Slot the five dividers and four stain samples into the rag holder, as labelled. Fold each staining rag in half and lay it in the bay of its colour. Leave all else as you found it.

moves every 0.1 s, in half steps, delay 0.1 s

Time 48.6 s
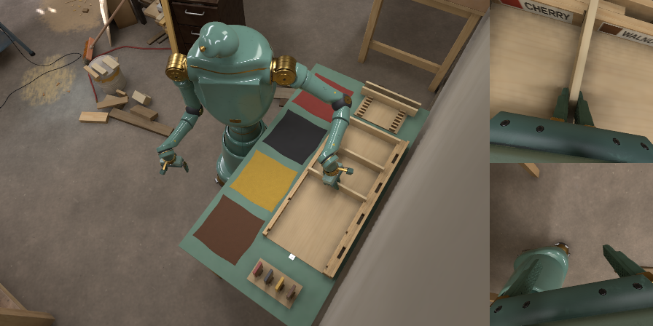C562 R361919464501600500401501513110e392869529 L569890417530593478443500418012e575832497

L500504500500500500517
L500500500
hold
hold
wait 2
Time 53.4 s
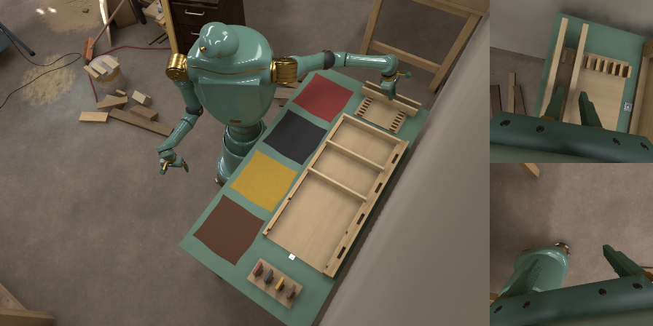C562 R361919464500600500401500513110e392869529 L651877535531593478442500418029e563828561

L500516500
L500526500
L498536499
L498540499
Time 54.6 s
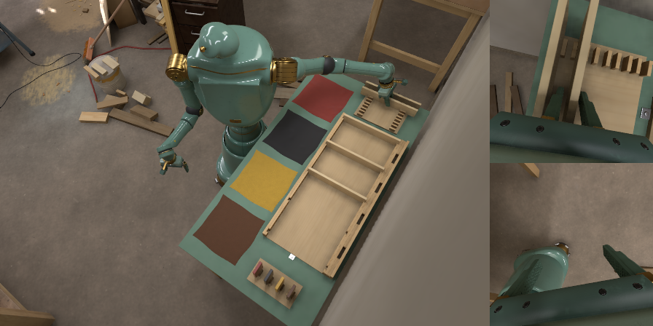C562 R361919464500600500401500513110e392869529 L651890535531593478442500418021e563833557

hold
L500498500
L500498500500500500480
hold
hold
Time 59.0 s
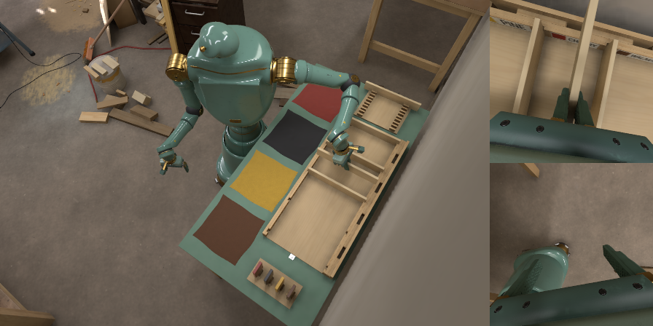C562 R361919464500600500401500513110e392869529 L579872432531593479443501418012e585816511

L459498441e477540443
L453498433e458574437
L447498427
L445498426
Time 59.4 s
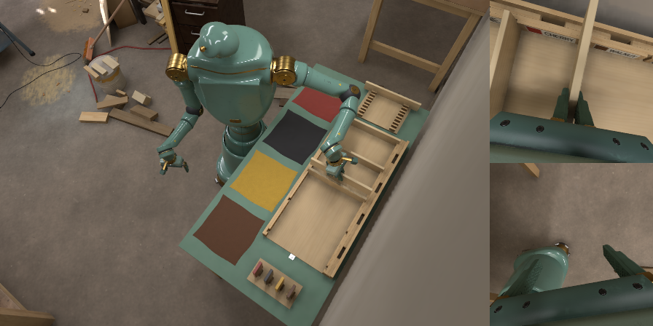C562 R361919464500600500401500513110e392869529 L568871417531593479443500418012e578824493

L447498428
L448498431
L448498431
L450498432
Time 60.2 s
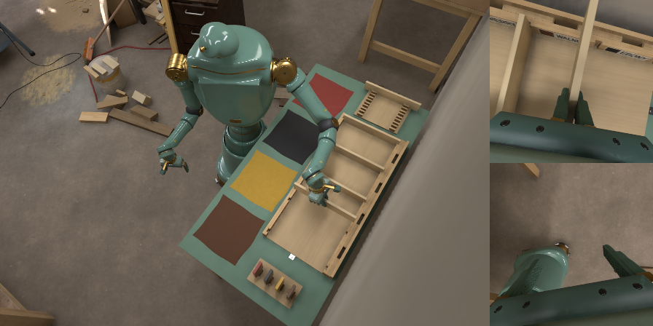C562 R361919464500600500401500513110e392869529 L547873386531593479442501418012e552834464

L475534468
L486532485
L494526494
hold
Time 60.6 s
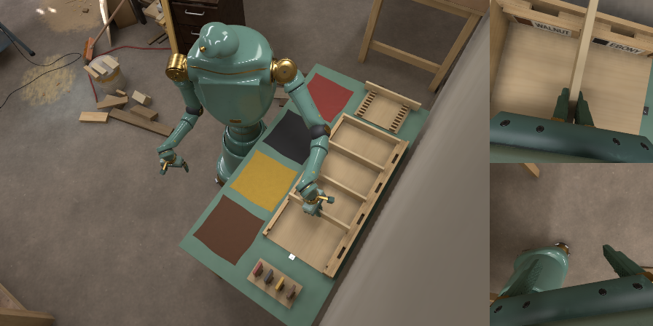C562 R361919464500600500401500513110e392869529 L543879380531593478442500418012e547834461

hold
hold
hold
L501500503
L501502504
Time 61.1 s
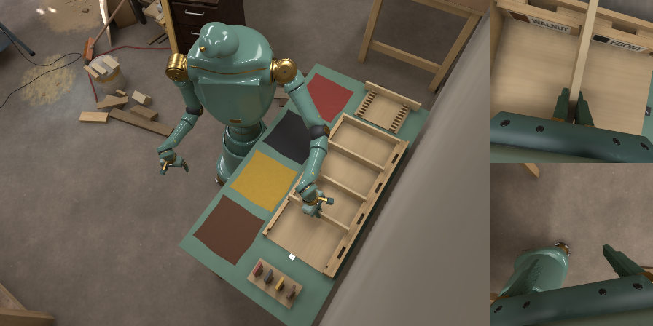C562 R361919464501600500401500513110e392869529 L542881380531593478442500418012e547835461

L501504503
L499506502
L499508502
L500508500
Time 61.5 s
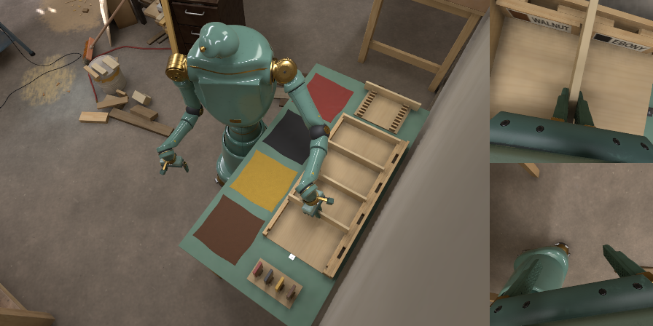C562 R361919464501600500401500513110e392869529 L542882380531593478442500418012e547835462

L500508500
L499508502
L499508502
L500506500
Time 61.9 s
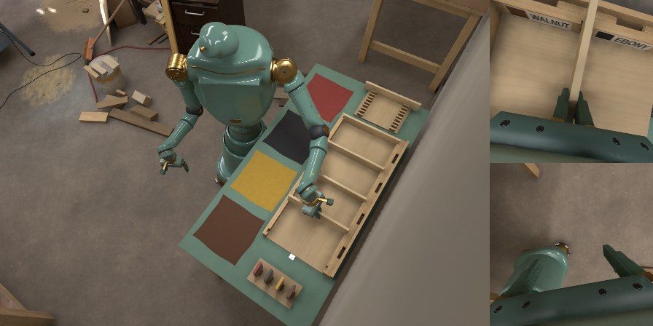C562 R361919464501600500401500513110e392869529 L542884380531593478442500418012e546836462

L500506500
L500508500
L499508502
L499508502
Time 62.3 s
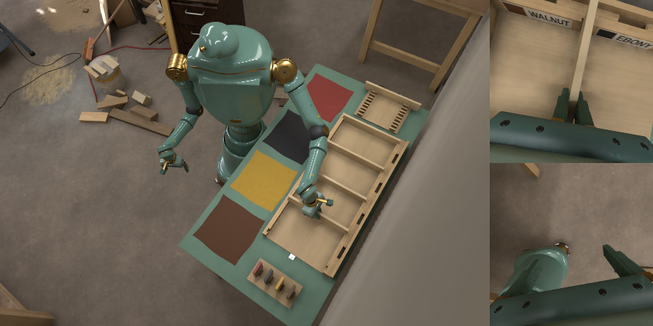C562 R361919464501600500401500513110e392869529 L543886380531593478442500418012e546836462

L499508502
L500508500
L500506500
L498506499
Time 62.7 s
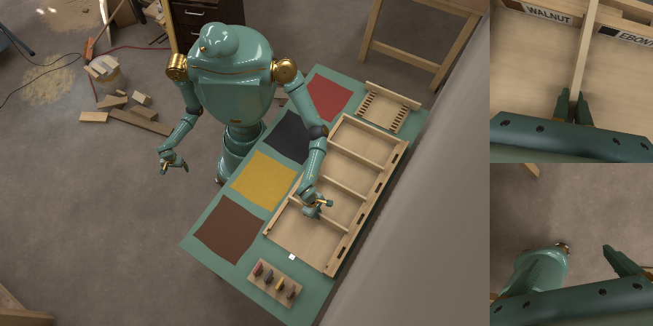C562 R361919464501600500401500513110e392869529 L543888380531593478442500418012e545837462

L499508502
L499508502
L500508500
L500508500
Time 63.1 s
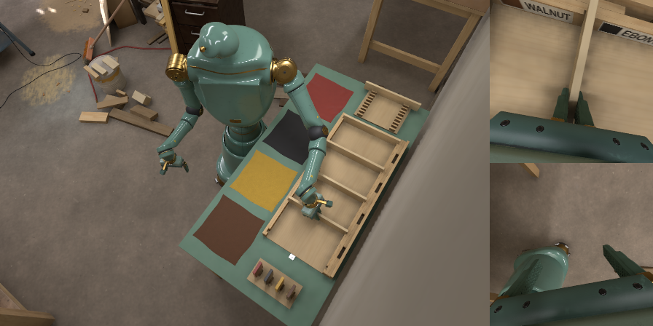C562 R361919464501600500401500513110e392869529 L542890380531593478442500418012e545837462

L500508500
L500510500
L500500500
hold
hold
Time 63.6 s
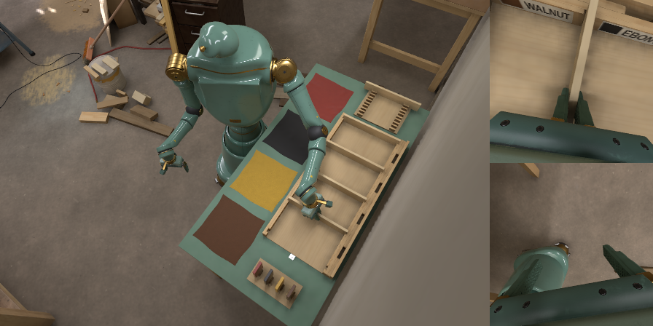C562 R361919464501600500401501513110e392869529 L542890380531593478442500418012e545837462

hold
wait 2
L500500500500500500517
L499500502
hold
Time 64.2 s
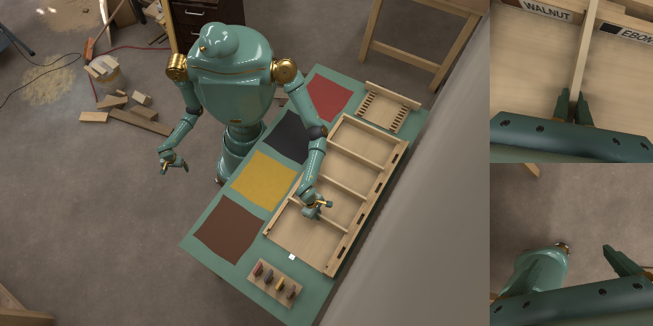C562 R361919464501600500401501513110e392869529 L542890380531593478442500418023e545837462

hold
hold
hold
L500484500
L500466500
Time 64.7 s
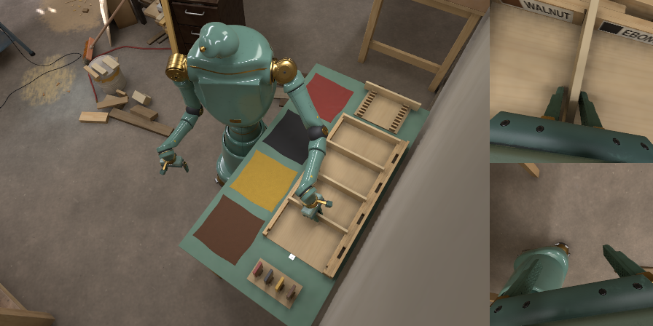C562 R361919464501600500401500513110e392869529 L542889380531593478442500418029e545837462

L502448501
L502434505
L517430525
L533438545
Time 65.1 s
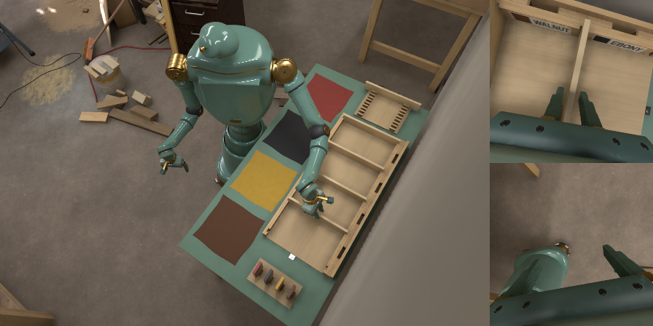C562 R361919464501600500401501513110e392869529 L544876382531593478442500419029e549835463

L541462559
L546488563
L549500566
L548502570e565484563
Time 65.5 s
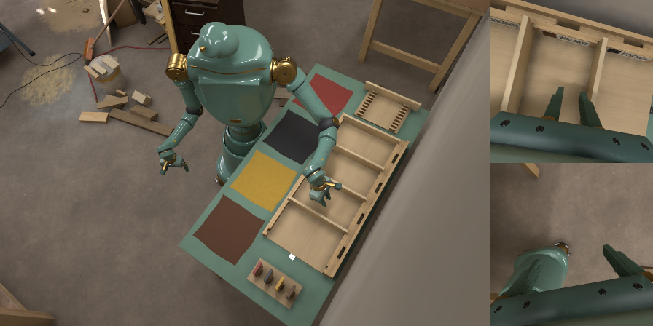C562 R361919464501600500401501513110e392869529 L553871395531592477442499419029e561835474

L549502572
L553502573
L556502577
L555502578
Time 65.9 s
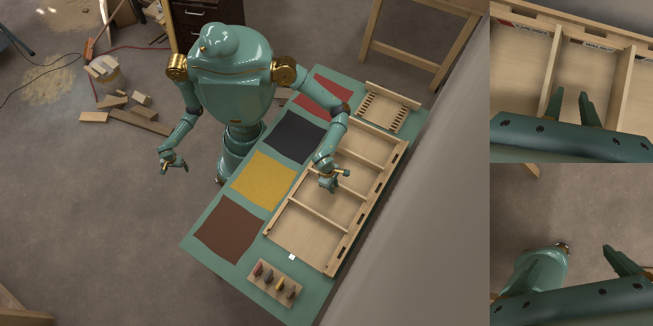C562 R361919464501600500401501513110e392869529 L564872411531592478442499419029e575828490

L549500572
L543500564
L540500561e533440558
L540500561e512494570
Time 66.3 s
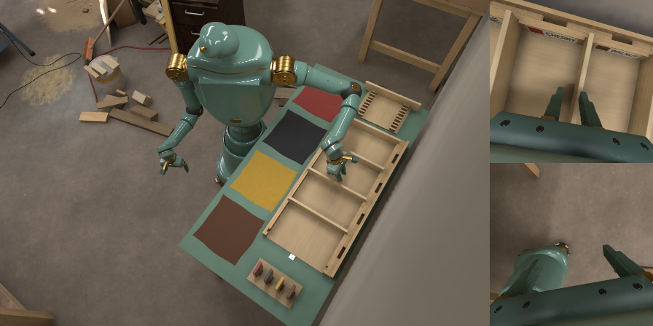C562 R361919464501600500401501513110e392869529 L574872425531593478442500418029e585813504

L543502564e495536581
L553502573
L561502580
L563502587
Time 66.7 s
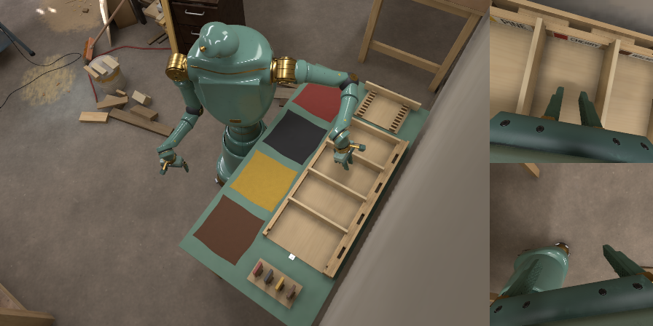C562 R361919464501600500401501513110e392869529 L583872438530593478442499419029e584820518

L563502592
L565502593
L566502591
L565502593
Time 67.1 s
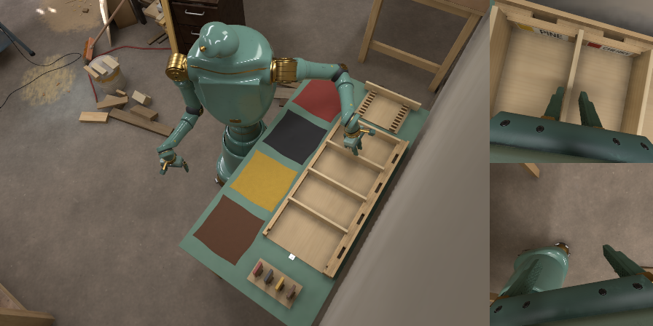C562 R361919464501600500401501513110e392869529 L598872459530593477442499419029e574828543

L563502592
L563502592
L563502592
L562502589e465506541
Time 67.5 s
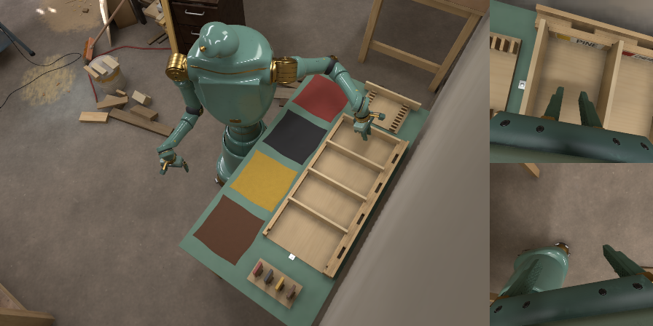C562 R361919464501600500401501513110e392869529 L612872479530593478442499419029e566829556

L562502589e469506534
L563502587e475500529
L560500589e481496523
L560500589e485496518
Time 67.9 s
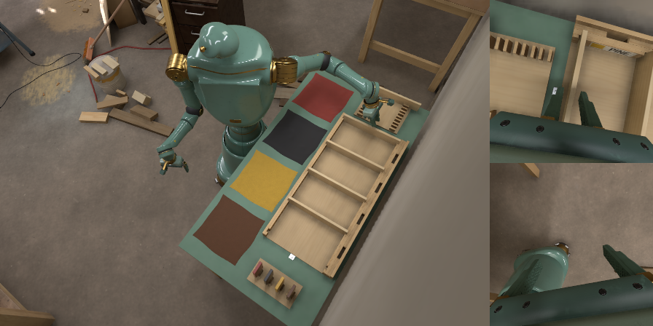C562 R361919464500600500401500513110e392869529 L624872495530593478442499419029e561830561

L560502584e492496512
L558502582e497494508
L557500581e503492503
L557500581e509490499
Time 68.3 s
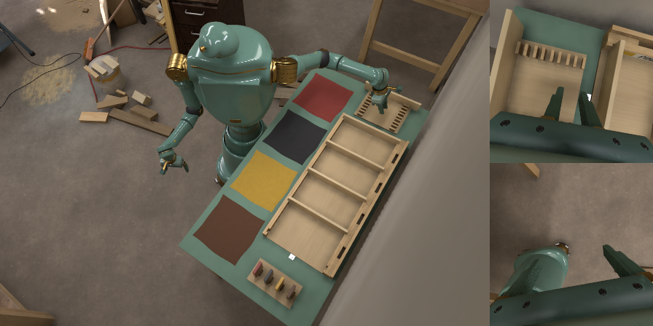C562 R361919464501600500401501513110e392869529 L638872516530593477442499419029e559828565

L555500578e513492494
L554500576
L553500573
L548504568
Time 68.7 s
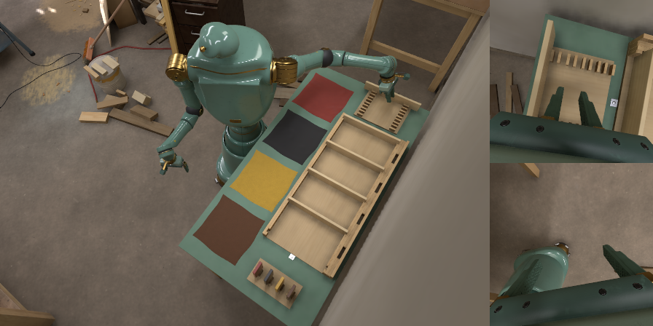C562 R361919464501600500401500513110e392869529 L648872530530593477442499419029e562826563

L542512557
L532518543
L522522529
L511518517
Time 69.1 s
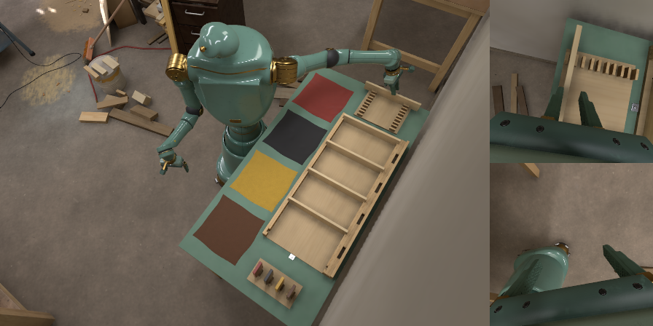C562 R361919464501600500401501513110e392869529 L657876543530593477442499419029e568823558

L504508506
L502502501
hold
hold
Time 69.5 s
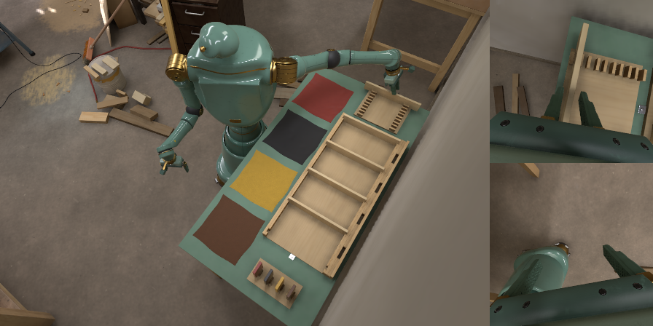C562 R361919464501600500401500513110e392869529 L657877543531593478442500418029e568824558

L500504500
L500512500
L500524500
L500534500
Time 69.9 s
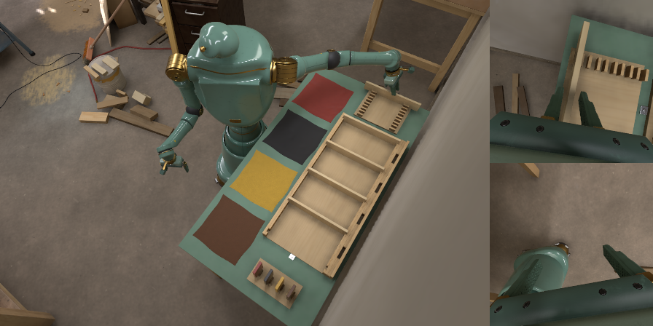C562 R361919464501600500401500513110e392869529 L657880543531593478442500418029e568825557

L500538500
L498538499
L498532499
L500526500
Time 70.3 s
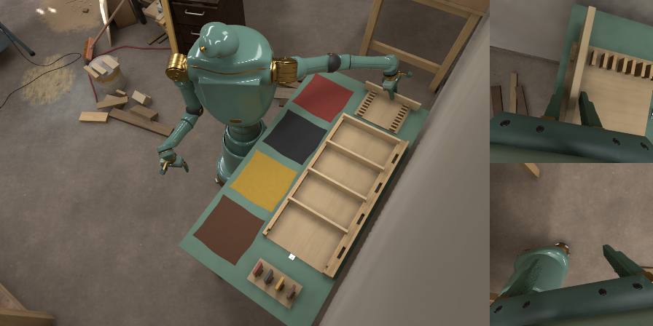C562 R361919464501600500401500513110e392869529 L657888543531593478442500418029e569827554

L500516500
hold
hold
L499498502500500500492
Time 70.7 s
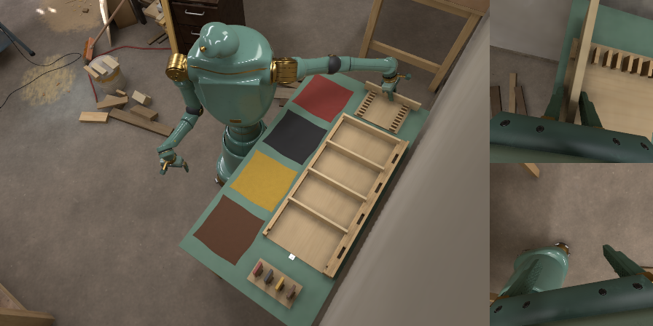C562 R361919464501600500401500513110e392869529 L657890543531593478442500418029e569828553

hold
L500500500
L500500500500500500480
hold
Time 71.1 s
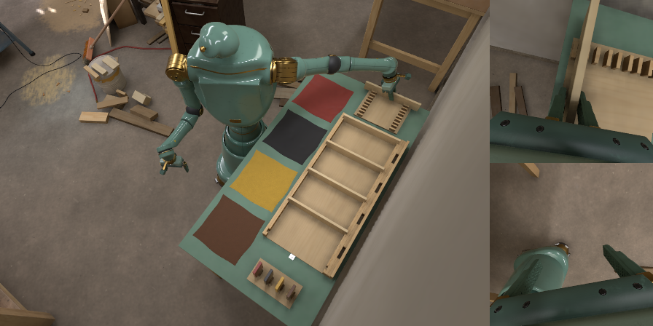C562 R361919464501600500401500513110e392869529 L657890543531593478442500418012e569828553

hold
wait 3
L500486500
L500470500
L498450499
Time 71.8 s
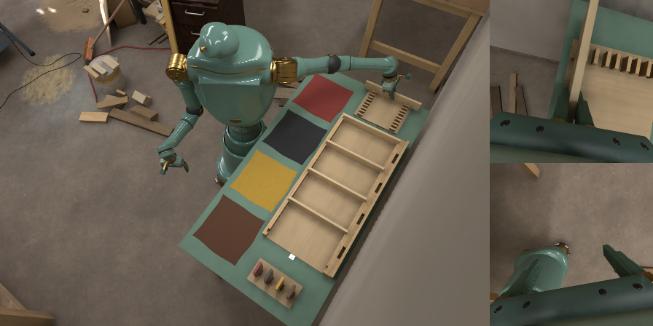C562 R361919464500600500401500513110e392869529 L657888543531593478442500418012e569828553

L495434496
L485426482
L476428466
L470450458
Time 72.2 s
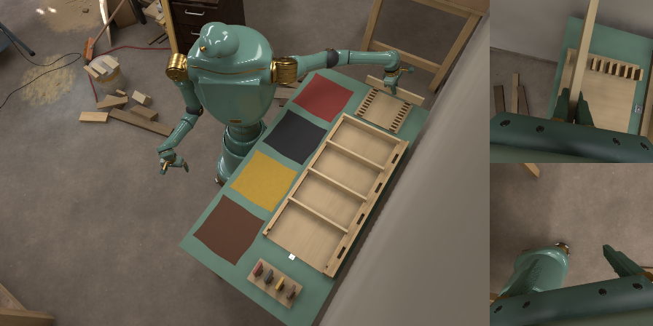C562 R361919464500600500401500513110e392869529 L654872539531593478443500418012e566823561

L468478453e483508513
L465494450e482516509
L460496444e482524502
L457496441e483532494
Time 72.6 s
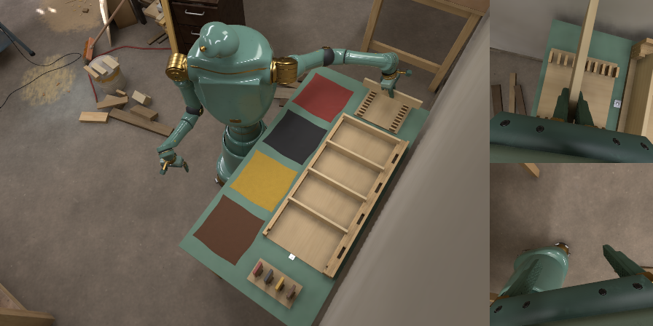C562 R361919464500600500401500513110e392869529 L647869529531593478442500418012e562826564

L457496436e485526495
L453498433e490516499
L449498427e494510500
L444496423e497508497
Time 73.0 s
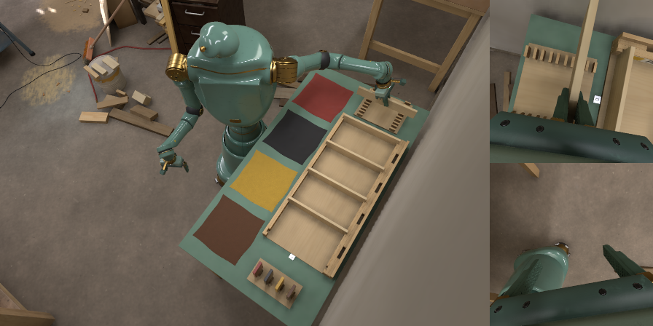C562 R361919464500600500401500513110e392869529 L637869514531593478442500418012e559830563

L442496418
L439498413
L436500410
L438500415
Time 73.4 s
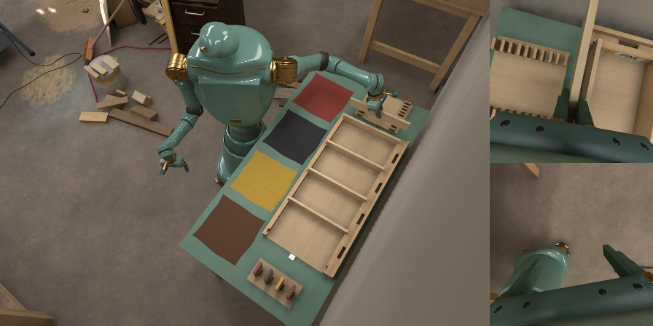C562 R361919464500600500401500513110e392869529 L624869496531593478443500418012e560831561

L446498424e517506474
L458498439e517504476
L471498456e515500482
L484498478
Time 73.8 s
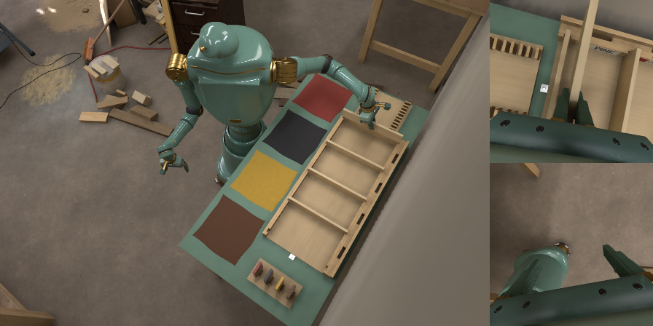C562 R361919464500600500401500513110e392869529 L615869483531593478442500418012e563831557

hold
L498498499
hold
hold
B502499500
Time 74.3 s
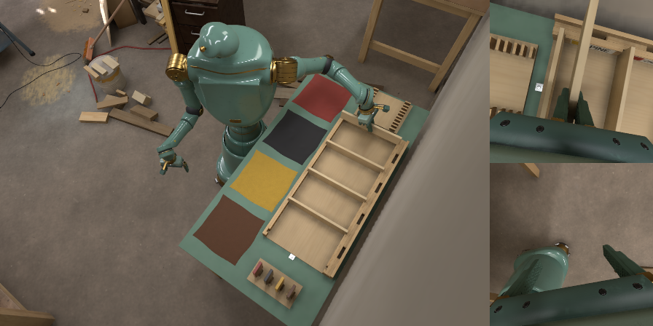C562 R361919464501600500401500513110e392869529 L614868482530593478442500418012e564832557

B506497500
B510495500
B514492500
B517490500
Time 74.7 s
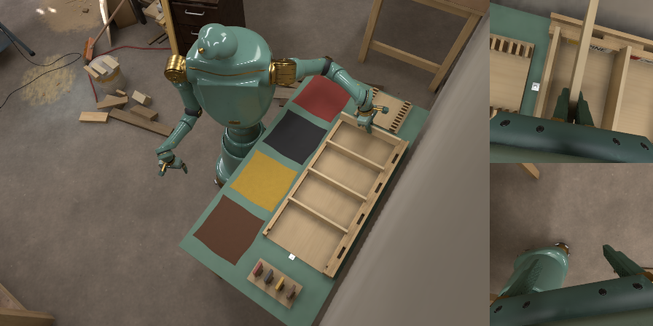C562 R358919460500600500401500513110e389869525 L611869478530593478442499418012e561832553

B521488500
B525486500
B528484500
B530483500
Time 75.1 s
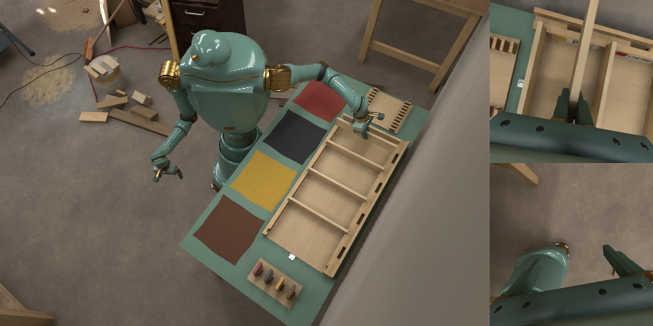C562 R351919451500600500401500513110e382869516 L604868469530593478442500418012e554832543

B533482499
B535481499
B537480500
B538479500
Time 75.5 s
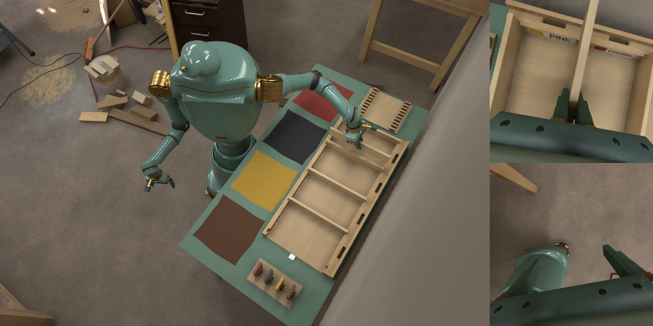C562 R343919439500600500401500513110e375869506 L596868457530593478442500419012e547832533

B539478500
B540478500
B539478500
B538478500
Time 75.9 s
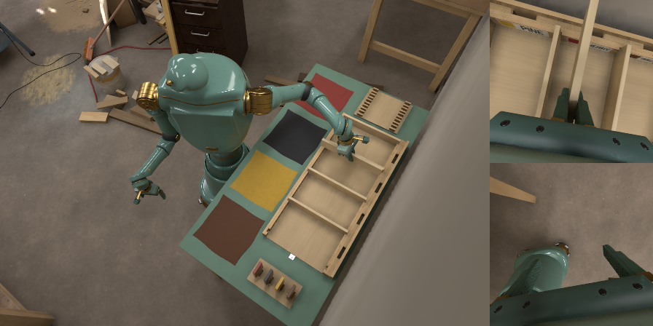C562 R331919424501600500401501513110e364869490 L584868441530593478442500419012e535832518

B537479499
B536480499
B534481500
B532482500
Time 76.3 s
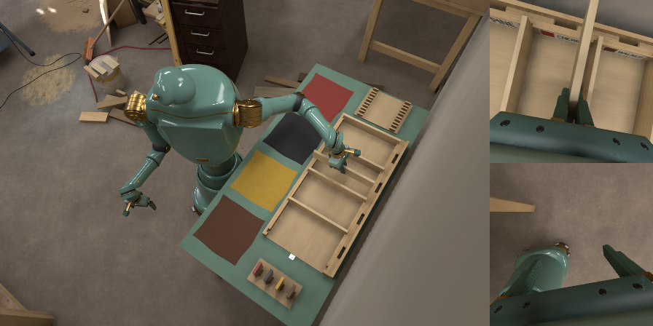C562 R320919409501600500401501513110e353869476 L573868426530593478442500419012e524832503

B529484500
B526486500
B523487500
B520489500
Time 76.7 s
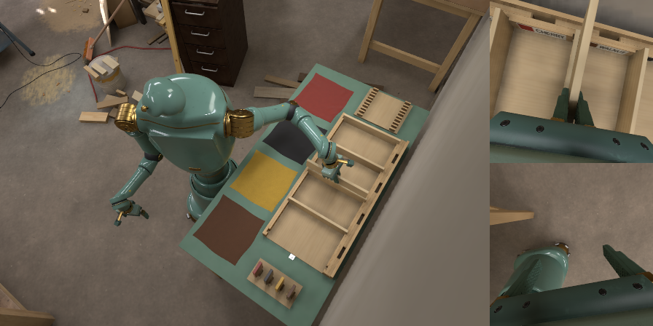C562 R311919397501600500401500513110e342869462 L564868414530593478442500419012e514832489

B516491500
B512494500
B508496500
hold
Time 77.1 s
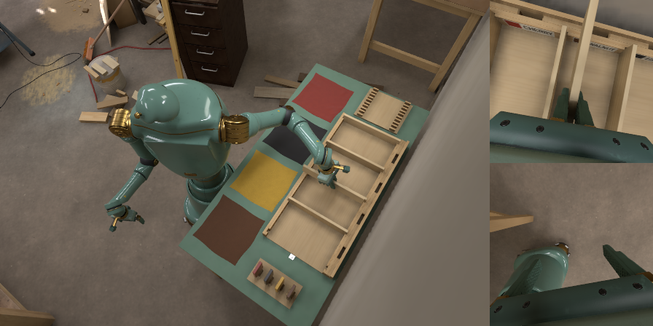C562 R308919392501600500401501513110e339869457 L561868409531593478442500419012e511832485

hold
hold
hold
hold
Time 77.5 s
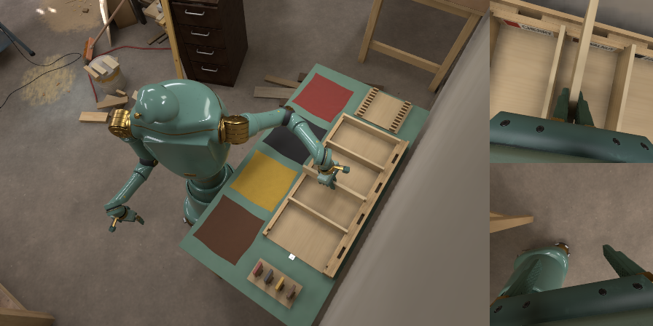C562 R307919392500600500401500513110e339869456 L560868409530593478442500419012e510832484

L493498489
L484498478
L473498461
L465500448
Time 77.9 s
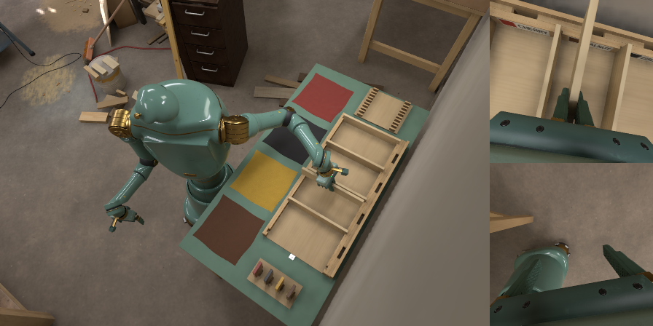C562 R307919392500600500401500513110e339869456 L558868406531593478442500418012e511831483

L458500437
L455498429
L453498429
L453500429
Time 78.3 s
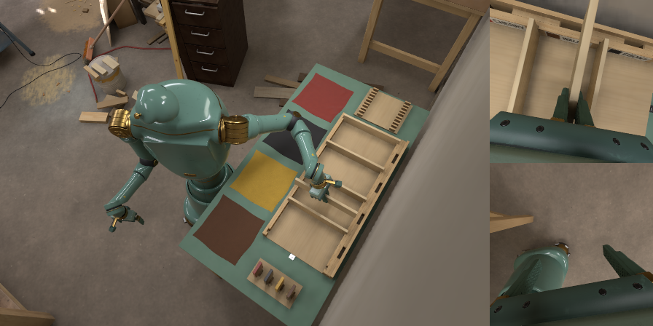C562 R308919392500600500401500513110e339869456 L549869392531593478442500418012e517830475

L453500429e529492440
L452500430
L452502430
L452502430
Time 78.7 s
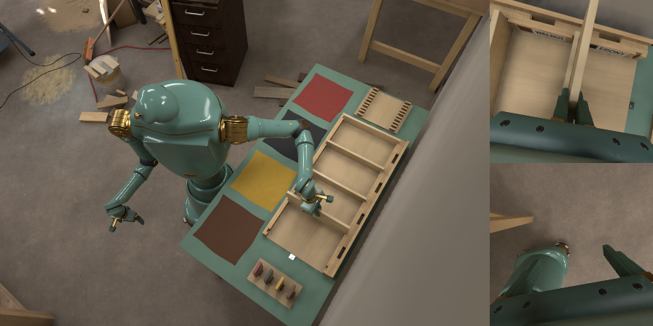C562 R307919392500600500401500513110e339869456 L538869374531593478442500418012e526826458

L452502430
L452504432
L452504432
L451504434e514452418
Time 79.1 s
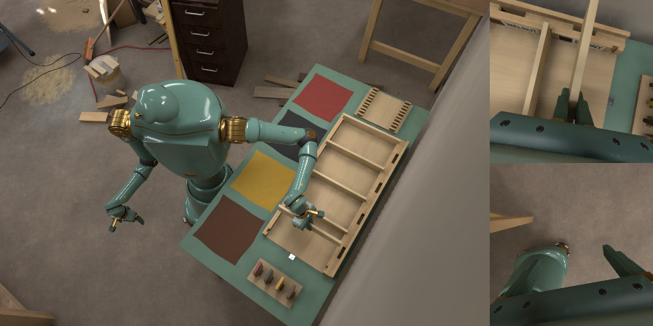C562 R307919392500600500401500513110e339869456 L528871360531593479442501418012e531817441

L456508438e504466423
L460514444e485520440
L463520447e470562453
L465528454
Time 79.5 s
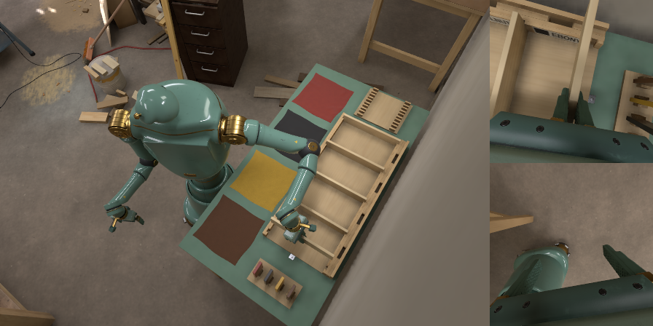C562 R308919392500600500401500513110e339869456 L520874348531593479442501418012e529819426

L473532467
L483532481
L492524493
L496512499
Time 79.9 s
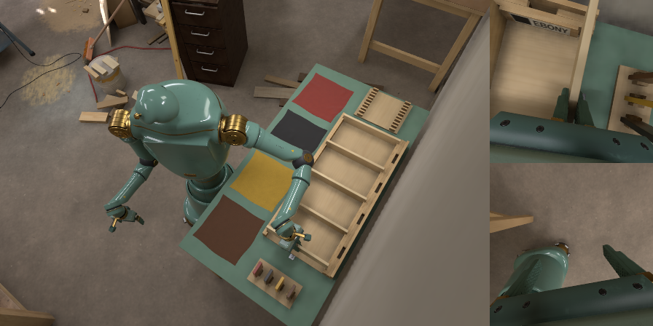C562 R307919392500600500401500513110e339869456 L516880343531593478442500418012e524827422

hold
hold
hold
L502498501
L503500503
